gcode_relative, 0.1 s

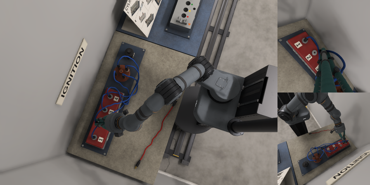R 639 372 1044, 66 18 -73, 72 12 68, 12. Base. Camera 385 347 2286, 7 -16 -98, -95 -32 -2

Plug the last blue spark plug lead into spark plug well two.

G91 G1 X0.1 Y0.8 Z-11.3 A-0.6 B-0.3 C0.1 S0.0
